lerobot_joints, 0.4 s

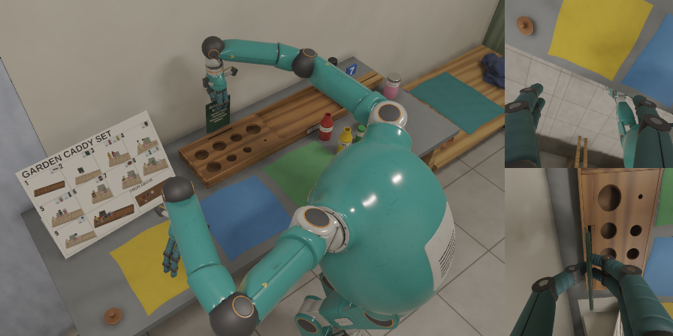R joints 117 42 -68 55 -88 101 60, 636 -135 992, 0 0 -100, -94 35 0, 0, tips 0 -9 145, 12 7 146, -12 7 146. L joints 118 118 -76 126 -66 97 -54, 341 393 1024, 1 0 -100, 0 -100 0, 126, tips 0 75 145, 12 -74 147, -12 -74 147. Torso joints 407. Base. Camera -166 855 2074, 37 -56 -74, -84 -55 0
{"right_j1.pos": 116.7, "right_j2.pos": 42.2, "right_j3.pos": -68.4, "right_j4.pos": 55.5, "right_j5.pos": -87.8, "right_j6.pos": 101.5, "right_j7.pos": 60.4, "right_grip.pos": 0, "right_thumb_x.pos": 0.0, "right_thumb_y.pos": -9.2, "right_thumb_z.pos": 144.7, "right_index_x.pos": 11.5, "right_index_y.pos": 7.2, "right_index_z.pos": 146.4, "right_middle_x.pos": -11.5, "right_middle_y.pos": 7.1, "right_middle_z.pos": 146.4, "left_j1.pos": 118.4, "left_j2.pos": 117.8, "left_j3.pos": -75.9, "left_j4.pos": 125.6, "left_j5.pos": -65.9, "left_j6.pos": 97.1, "left_j7.pos": -54.0, "left_grip.pos": 100, "left_thumb_x.pos": 0.0, "left_thumb_y.pos": 75.1, "left_thumb_z.pos": 145.4, "left_index_x.pos": 11.5, "left_index_y.pos": -74.1, "left_index_z.pos": 146.5, "left_middle_x.pos": -11.5, "left_middle_y.pos": -74.1, "left_middle_z.pos": 146.5, "t1.pos": 407.3, "forward.pos": 0.0, "left.pos": 0.0, "turn_left.pos": 0.0}

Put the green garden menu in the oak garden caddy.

{"right_j1.pos": 117.2, "right_j2.pos": 40.2, "right_j3.pos": -68.6, "right_j4.pos": 51.3, "right_j5.pos": -87.0, "right_j6.pos": 103.0, "right_j7.pos": 58.5, "right_grip.pos": 0, "right_thumb_x.pos": 0.0, "right_thumb_y.pos": 8.5, "right_thumb_z.pos": 135.3, "right_index_x.pos": 11.5, "right_index_y.pos": -6.3, "right_index_z.pos": 139.9, "right_middle_x.pos": -11.5, "right_middle_y.pos": -6.4, "right_middle_z.pos": 139.9, "left_j1.pos": 118.4, "left_j2.pos": 117.9, "left_j3.pos": -75.9, "left_j4.pos": 125.6, "left_j5.pos": -65.9, "left_j6.pos": 97.0, "left_j7.pos": -54.1, "left_grip.pos": 100, "left_thumb_x.pos": 0.0, "left_thumb_y.pos": 75.2, "left_thumb_z.pos": 145.4, "left_index_x.pos": 11.5, "left_index_y.pos": -74.1, "left_index_z.pos": 146.5, "left_middle_x.pos": -11.5, "left_middle_y.pos": -74.1, "left_middle_z.pos": 146.5, "t1.pos": 407.3, "forward.pos": 0.1, "left.pos": 0.0, "turn_left.pos": 0.0}
